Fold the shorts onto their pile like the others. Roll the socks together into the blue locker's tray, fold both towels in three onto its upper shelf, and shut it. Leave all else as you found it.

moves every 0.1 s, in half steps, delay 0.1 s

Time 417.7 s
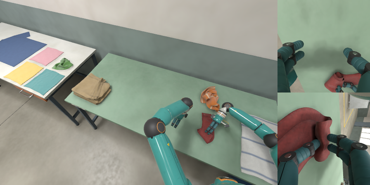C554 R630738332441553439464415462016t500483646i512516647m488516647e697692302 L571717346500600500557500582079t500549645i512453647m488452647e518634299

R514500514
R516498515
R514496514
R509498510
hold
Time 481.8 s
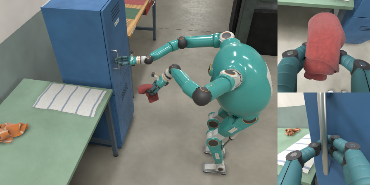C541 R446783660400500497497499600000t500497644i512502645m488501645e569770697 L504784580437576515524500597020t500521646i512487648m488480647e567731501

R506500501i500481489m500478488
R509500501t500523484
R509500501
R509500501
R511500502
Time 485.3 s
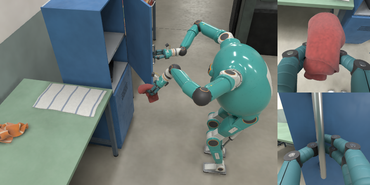C541 R515783676402500481481500598000t500494643i512504646m488500646e613762748 L504784580437576516524500597020t500521646i512487648m488480647e567731501

R526500518500496500500
R514502511
hold
Rt500510495i500492496m500492496
Rt500519488i500483491m500483491
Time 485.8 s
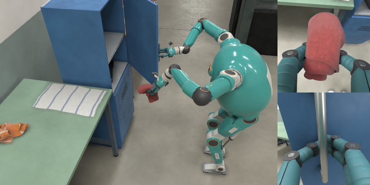C541 R519783679402500479479500598000t500494643i512503646m488504646e618760750 L504784580437576515524500597020t500521646i512487648m488480647e567731501

Rt500524484i500480488m500479488
R503500502t500516490i500486493m500486493
R513500505500498500500t500508495i500492496m500493496
R525500513500496500500t500501499i500498499m500498499
R533500522500496500500t500496501i500502501m500500501
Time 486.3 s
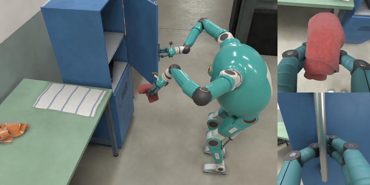C541 R522783681403500477477500597000t500497641i512500644m488501644e621759751 L504784580437576516524500597020t500521646i512487648m488480647e567731501

R537500531500494500500t500494502i500504502m500501502
R540500538500494500500
R544500543500494500500m500501501
R545500545500492500500
R544500547500492500500
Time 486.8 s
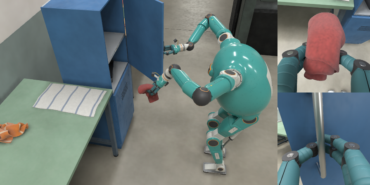C541 R533783691404500472472500596000t500492642i512504646m488502646e638750754 L504784580437576516524500597020t500521646i512487648m488480647e567731501

R542498551499492502500
R541498552499492502500t500505498i500496498m500499498
R538500553500492500500t500515492i500488493m500488493
R536500554500492500500t500524485i500480488m500480488
R534500553500492500500t500518489i500485492m500484492
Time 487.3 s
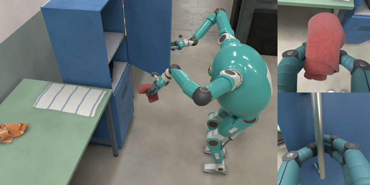C541 R543783704406500466466500594000t500496641i512501645m488500645e653738752 L504784580437576516524500597020t500521646i512487648m488480647e567731501

R533498554500492500500t500509495i500492496m500494496
R532500556500490500500t500502499i500498499m500500499
R529500557500490500500t500496501i500502501m500502501
R526500558499492502500t500494503i500504502m500502502
R525500556499492502500m500505502
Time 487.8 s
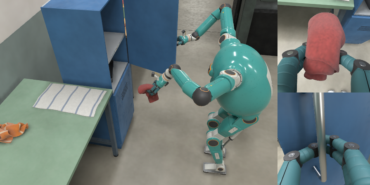C541 R552783719409500459459500591000t500496640i512501645m488501645e659730749 L504784580437576516524500597020t500521646i512487648m488480647e567731501

R521500554500492500500t500496502
R517498550500492500500m500501501
R515500546500492500500t500504498i500497498m500497498
R513500545500494500500t500516492i500488493m500487493
R510500541500494500500t500525485i500480488m500477487
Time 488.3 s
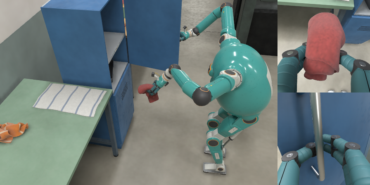C541 R557783734413500451451500587000t500495641i512502645m488502645e659729748 L504784580437576516524500597020t500521646i512487648m488480647e567731501

R508500533t500521488i500483491m500480490
R505500524500498500500t500512493i500489494m500490494
R503500518500498500500t500505497i500495498m500496498
Rt500499500i500500501m500501500
Rt500494503i500504502m500502502
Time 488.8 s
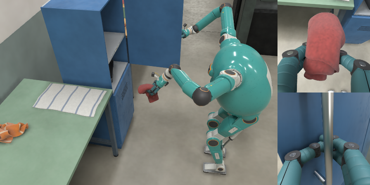C541 R559783740414500449449500586000t500498640i512501645m488500645e659731749 L504784580437576515524500597020t500521646i512487648m488480647e567731501

Rm500505502
Ri500503501
R502500501502498501500
R511498502502494501500
R520500505500490500500m500500499
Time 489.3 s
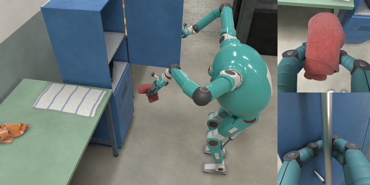C541 R559783740415500448448500585000t500494643i512504646m488505647e659731749 L504784580437576515524500597020t500521646i512487648m488480647e567731501

R519500516500488500500t500507497i500494497m500493497
R510500527500490500500t500508497i500493497m500492497
R505500531500490500500t500509497i500493497m500492497
R506500529500492500500t500502499i500498499m500495499
R503500518500494500500t500499501i500501501m500501501
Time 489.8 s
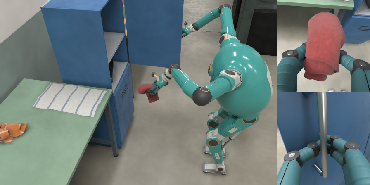C541 R563783746420500440440500580000t500496643i512503646m488502646e657734750 L504784580437576515524500597020t500521646i512487648m488480647e567731501

R500500507m500501500
hold
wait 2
Rt500503499i500497499m500497499
Rt500501500i500499499m500499499
R500500512i500499499
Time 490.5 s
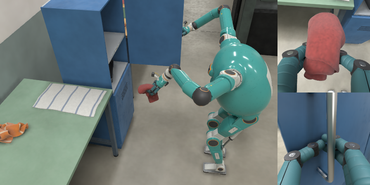C541 R563783747421500439439500579000t500495643i512504646m488504646e657735751 L504784580437576515524500597020t500521646i512487648m488480647e567731501

R500500523500498500500
R500500528m500498500
R501500526500498500500i500498500
R501500529500496500500m500495500
R502500532500492500500t500504498i500496498m500496498
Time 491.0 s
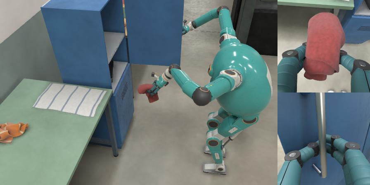C541 R563783754422500437437500578000t500494644i512504647m488503647e655739752 L504784580437576516524500597020t500521646i512487648m488480647e567731501

R501500533500490500500t500501500i500498499m500498499
R502500532500492500500m500496499
R500500519500494500500m500498499
Rm500499499
R500500500m500499499
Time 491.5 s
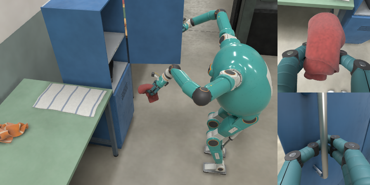C541 R563783760427501432432500573000t500494644i512503646m488503647e651745754 L504784580437576515524500597020t500521646i512487648m488480647e567731501

hold
hold
hold
Rt500502499
R499500509500498500500
R496500523499494502500t500502500
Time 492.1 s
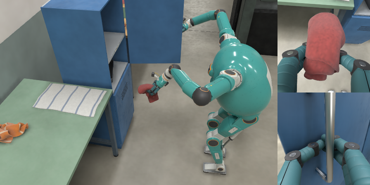C541 R563783762427500431431500573000t500495644i512503646m488503647e651745754 L504784580437576516524500597020t500521646i512487648m488480647e567731501

R494500534499492502500e465534505
R496502535500492500500e462536505
R496500535500492500500m500495499
R498502534500490500500i500499499m500498499
R499498525500492500500m500499499
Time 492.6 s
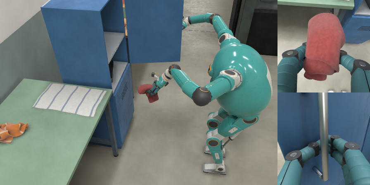C541 R562783770433500426426500567000t500495644i512504646m488503647e640757755 L504784580437576515524500597020t500521646i512487648m488480647e567731501

Rt500501500i500499499
hold
Rt500502500m500498499
hold
Rt500501500
Rm500498499
hold
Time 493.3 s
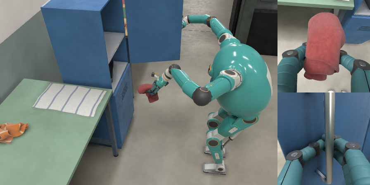C541 R562783771434500425425500566000t500496645i512504646m488504647e637760754 L504784580437576515524500597020t500521646i512487648m488480647e567731501

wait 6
R499500502
R496500502t500497500i500502500m500502499
R495500504t500487501i500512501m500512500
R495500504t500480501i500520500m500520500
R495500504t500480500i500520500m500520500
R495500504t500483500m500514500
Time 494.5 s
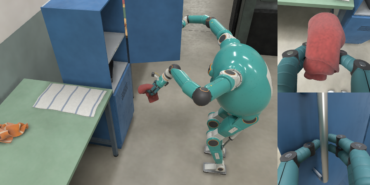C541 R561783772434500425425500566025t500479646i512520647m488520647e635761754 L504784580437576515524500597020t500521646i512487648m488480647e567731501

R495500504t500493500
R495500504
R499500509
R505500512
R506502510
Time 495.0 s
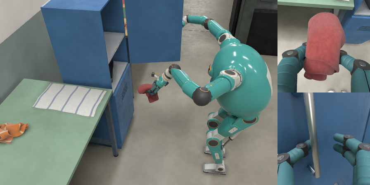C541 R561783774434500425425500566038t500471646i512527647m488527647e631765753 L504784580437576515524500597020t500521646i512487648m488480647e567731501

R506500510
R505500508
R502496501502498501500
R502494501503498502500e477516491
R508500507500500500500e475520487
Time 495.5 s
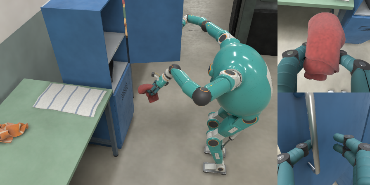C541 R562782776435501424424498565039t500471646i512527647m488527647e626768751 L504784580437576515524500597020t500521646i512487648m488480647e567731501

R511510509497504498500e481522493
R506506506
hold
hold
hold
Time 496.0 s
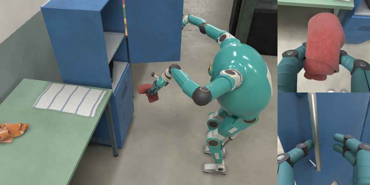C541 R563783777434500425425500566039t500471646i512527647m488527647e624771750 L504784580437576515524500597020t500521646i512487648m488480647e567731501

hold
hold
hold
R500498500
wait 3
R496500500500502500500e544480512
R490500489500506500500e585458525
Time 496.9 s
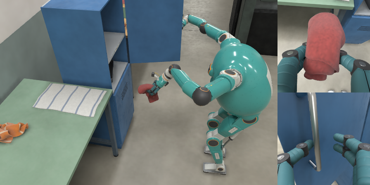C541 R562783777433500426426500567039t500471646i512527647m488527647e627769752 L504784580438577515524500597020t500521646i512487648m488480647e567731501

R492498479500506500500e582450519
R491496476500506500500e559456510
R490502478498508499500
R489498479500508500500
R491500480501506498500
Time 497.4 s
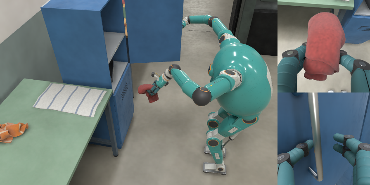C541 R560783771429499430430500571038t500472645i512527647m488527647e643758755 L504784580437576515524500597020t500521646i512487648m488480647e567731501

R491500480500506500500
R491498480500508500500
R490500478500508500500
R490500478500506500500
R491500480500506500500
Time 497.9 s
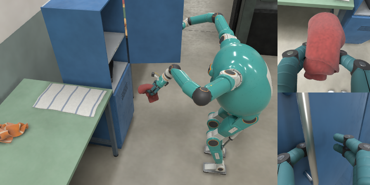C541 R557783766424500435435500576038t500472645i512527647m488527647e648752755 L504784580437576515524500597020t500521646i512487648m488480647e567731501

R506500490501510498500
R528500500500516500500
R541500506500518500500
R544500508500518500500
R550500502500514500500
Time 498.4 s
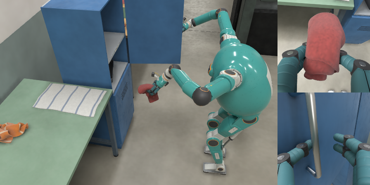C541 R564783766416500446446500584038t500472646i512527647m488527647e655740752 L504784580437576516524500597020t500521646i512487648m488480647e567731501

R561500492500508500500
R566500486500506500500
R568500484500506500500
R566502483500504500500
R566502483500504500500
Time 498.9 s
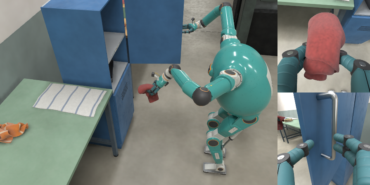C541 R582783762412500452452500588038t500472646i512527647m488527647e658727747 L504784580437576516524500597020t500521646i512487648m488480647e567731501

R565502473
R561500457500498500500
R559500447
R559500447500496500500
R559502447500494500500
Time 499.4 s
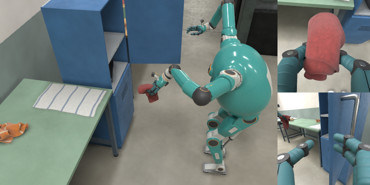C541 R600782750412500452452501588038t500472646i512527647m488527647e659717742 L504784580437576515524500597020t500521646i512487648m488480647e567731501

R557504448
R540502463500496500500
R518500485
hold
R500500500
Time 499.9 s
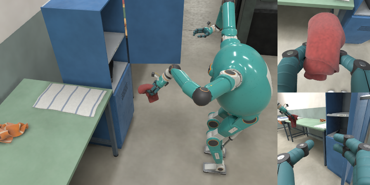C541 R607782744413500451451501587038t500472646i512527647m488527647e659715741 L504784580437576515524500597020t500521646i512487648m488480647e567731501

hold
hold
B501499496
B504498487
B509496475
B513494463
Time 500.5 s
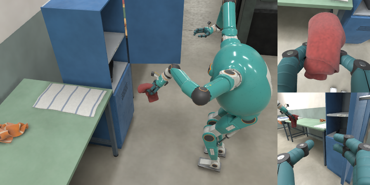C541 R611782746411500454454500589038t500472646i512527647m488527647e662715741 L502783587438576518528500596020t500521646i512487648m488480647e561731505

B516492452
B519490443
B521488435
B523487429
B524486426
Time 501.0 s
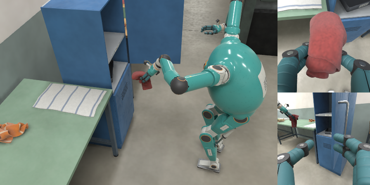C541 R631782759404500472472500596038t500472646i512527647m488527647e682715744 L492784624443577530546500589020t500521646i512487648m488480647e532731536

B525486424
B525486423
B524486425
B523487429
B521488434
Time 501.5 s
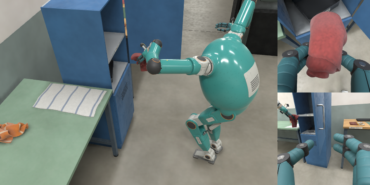C541 R663782770400500500500500600038t500472646i512527647m488527647e708715741 L492784680454577544569500572020t500521646i512487648m488480647e505731584

B519490442
B516492452
B512494462
B509495473
B505497485
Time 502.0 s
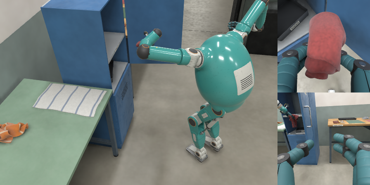C541 R685782772402500519519501598038t500472646i512527647m488527647e723715736 L500784715463577552581500558020t500521646i512487648m488480647e496731616

R500500500
hold
hold
hold
hold
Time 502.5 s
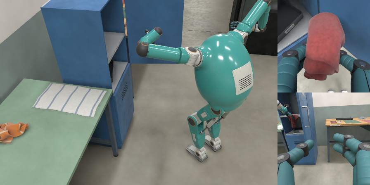C541 R687782772402500521521500598038t500472646i512527647m488527647e723715736 L501784718463576553582500557020t500521646i512487648m488480647e496731617

hold
hold
hold
hold
hold
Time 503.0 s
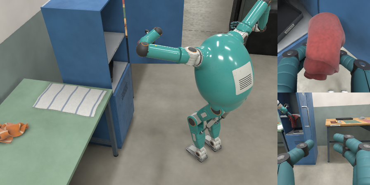C541 R687782772402500521521501598038t500472646i512527647m488527647e723715736 L501784718464576553582500557020t500521646i512487648m488480647e496731617

hold
hold
hold
R500506500 L500506500e497512501
R500518500498500499500e491514511 L500520500498500499500e492534502
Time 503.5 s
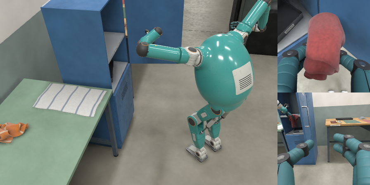C541 R687782772402500521521500598038t500472646i512527647m488527647e723715736 L501784718464576553582500557020t500521646i512487648m488480647e495732617

R499530502e483526518 L500534500e488556505
R499538502e479538520 L499542502e488566505
R500546500e480548523 L500548500e488572505
R500554500500500500500e484552523 L500552500e488572505
R500548500e486548520 L500546500e491564504
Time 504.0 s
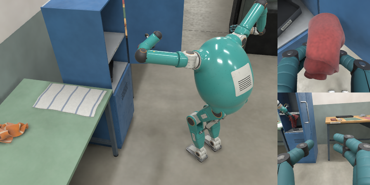C541 R687795772402501521521501598038t500472646i512527647m488527647e719726742 L501797718464577552582500557020t500521646i512487648m488480647e492749619

R500540500e486542515 L500538500e493556503
R500540500e487542513 L500538500e493554503
R500540500e490544513 L500540500e493554503
R500540500e490542513 L500540500e493552503
R498536499e491540511 L500536500e496548502
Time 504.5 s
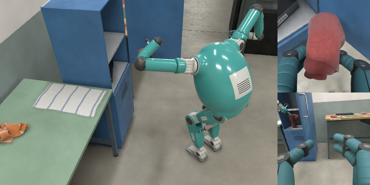C541 R687805772402501521521501598038t500472646i512527647m488527647e715738745 L501807718464577553582500557020t500521646i512487648m488480647e490764619

R498540499e493544512 L500540500e495550504
R500542500e493544512 L500540500e495550504
R500540500502500501500e493542512 L500536500e495548504
R500538500e493542512 L500536500e495548504
R500538500e491540511 L500536500e495548504
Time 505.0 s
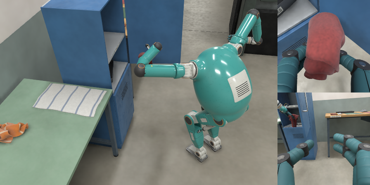C541 R687816772402500521521501598038t500472646i512527647m488527647e713749748 L501817718464577553582499557020t500521646i512487648m488480647e489778620

R500540500e490542513 L500540500e495554504
R500538500e490542513 L500536500501500503500e494554506
R500528500e486536512 L500528500e494552506
R501516498e486522508 L500514500e495538504
L500504500e497522505
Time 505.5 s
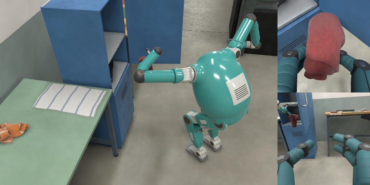C541 R687825772402500521521501598038t500472646i512527647m488527647e710759751 L501826718463577553582500557020t500521646i512487648m488480647e488791621

R500500500
hold
hold
hold
hold
hold
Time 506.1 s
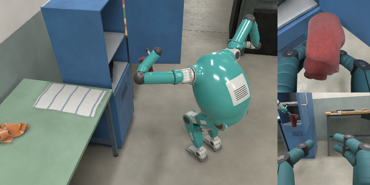C541 R687825772402500521521501598038t500472646i512527647m488527647e710759751 L501826718463577553582500557020t500521646i512487648m488480647e488792622

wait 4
L476500481503496502500
L451500461507492504500
L443498452508492507500
L444498453508492507500
L443498455506490506500
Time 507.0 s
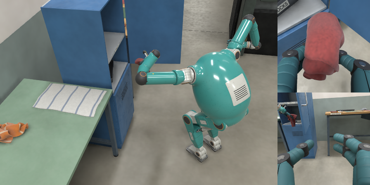C541 R687825772402500521521501598038t500472646i512527647m488527647e710759751 L489826709457572554578500562020t500521646i512487648m488480647e495778605

L443498455506490506500
L442500454507490504500
L440498453509490505500
L443498455508490507500
L440498455506490506500
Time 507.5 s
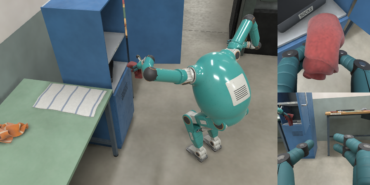C541 R687825772402500521521501598038t500472646i512527647m488527647e710759751 L473825696448566554572500569020t500521646i512487648m488480647e509761594

L442498456506490506500
L441500458508490507500
L436502474508490507500
L435504492505488508500
L433506502505488508500
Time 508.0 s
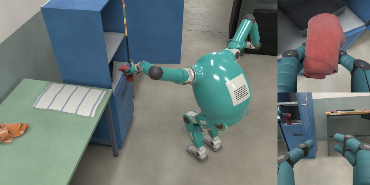C541 R687825772402500521521501598038t500472646i512527647m488527647e710759751 L458825688440560553566499575020t500521646i512487648m488480647e512760592

L435506503505488508500
L435506503507488509500
L435506503507488509500
L433506502507488509500
L435504503505490508500
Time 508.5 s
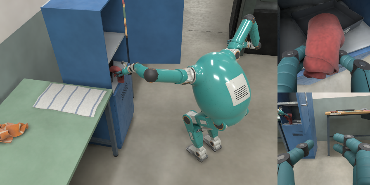C541 R687825772402500521521501598038t500472646i512527647m488527647e710759751 L440827689431553549557500582020t500521646i512487648m488480647e504767596

L445504514504492505500
L455504525502494504500
L460504528501496503500
L462504529501496503500
L462504529501496503500
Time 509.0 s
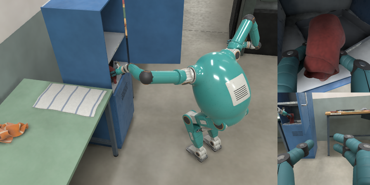C541 R687825772402500521521501598038t500472646i512527647m488527647e710759751 L426828693426549546552500585020t500521646i512487648m488480647e497777602

L462506529501496503500
L460504528502496504500
L463504527
L479502516
L494500506
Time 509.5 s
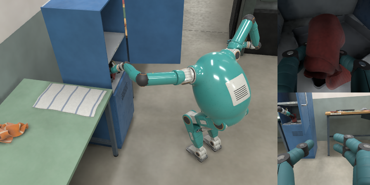C541 R687825772402500521521501598038t500472646i512527647m488527647e710759751 L416830701424547544550500587020t500521646i512487648m488480647e492786609

hold
L500500500
hold
hold
hold
